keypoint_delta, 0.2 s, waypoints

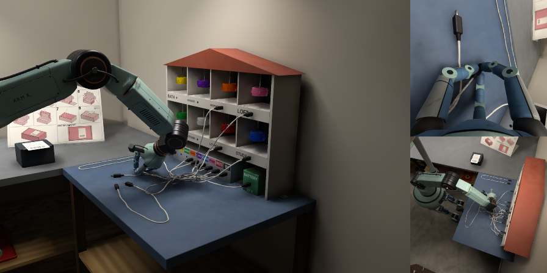R -238 439 1250, -60 64 48, 29 -39 88, 10, tips 0 -9 145, 12 7 146, -11 11 146. Base. Camera 454, 0 24 97, 100 -1 0

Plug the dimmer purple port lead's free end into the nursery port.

R500502501504496509498504492t500516491i501501501m518486487
